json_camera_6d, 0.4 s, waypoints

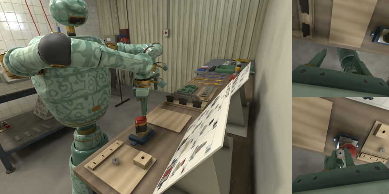R -7 63 665, 5 92 38, -9 39 -92, 23. L 32 -39 841, 5 92 38, -60 33 -73, 84. Base. Camera 433, -5 -92 -38
{"right": {"position": [-0.007, 0.063, 0.665], "rotation": [0.995, -0.008, -0.099, -0.088, 0.386, -0.918], "gripper": 0.023}, "left": {"position": [0.032, -0.039, 0.841], "rotation": [0.798, 0.188, -0.572, -0.600, 0.333, -0.727], "gripper": 0.084}, "base": [0.000, 0.000, 0.000]}

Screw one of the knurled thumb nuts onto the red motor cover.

{"right": {"position": [-0.007, 0.070, 0.668], "rotation": [0.995, -0.008, -0.099, -0.088, 0.387, -0.918], "gripper": 0.015}, "left": {"position": [0.032, -0.039, 0.841], "rotation": [0.798, 0.188, -0.572, -0.600, 0.333, -0.727], "gripper": 0.084}, "base": [0.000, 0.000, 0.000]}
